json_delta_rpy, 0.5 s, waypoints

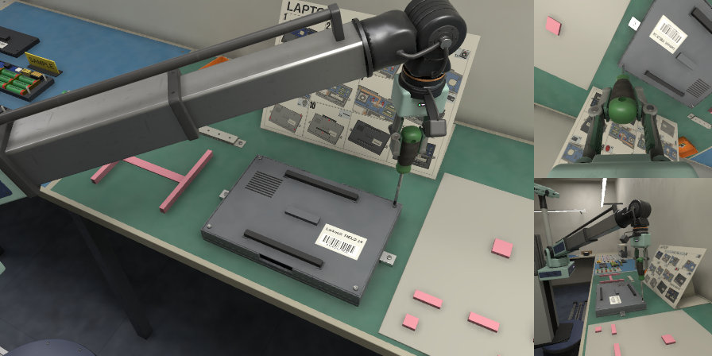R 592 -741 204, 0 0 -100, -54 84 0, 31. Base. Camera -59 -847 820, 58 35 -74, 46 -88 -6

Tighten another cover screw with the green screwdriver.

{"arm": {"position": {"x": 1.2, "y": -0.5, "z": 0.2}, "rotation": {"roll": -0.4, "pitch": -0.1, "yaw": 55.2}, "grip": 0.22}, "base": {"forward": 0.0, "left": -0.5, "turn_left": 0.0}}
